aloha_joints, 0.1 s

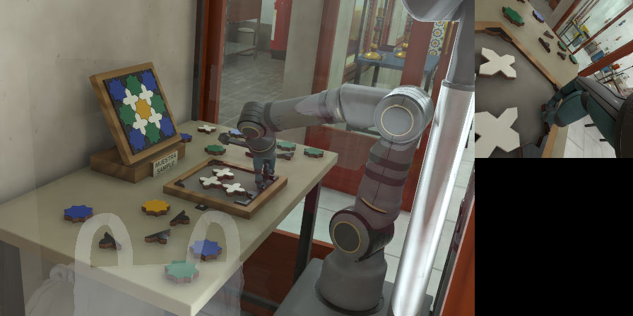R joints 20 -16 16 128 -35 71 101, 330 -114 27, 0 0 -100, -4 -100 0, 9, tips 13 22 104, 13 51 106, 6 37 53. Torso joints 338. Base. Camera -79 933 533, 39 -84 -37, -89 -45 8
[0.346, -0.286, 0.276, 2.230, -0.609, 1.233, 1.754, 0.11, 0.013, 0.022, 0.104, 0.013, 0.051, 0.106, 0.006, 0.037, 0.053, 0.338, 0.000, 0.000, 0.000]

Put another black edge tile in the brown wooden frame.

[0.346, -0.286, 0.276, 2.230, -0.609, 1.233, 1.754, 0.16, 0.013, 0.019, 0.104, 0.013, 0.054, 0.105, 0.006, 0.037, 0.053, 0.338, 0.000, 0.000, 0.000]
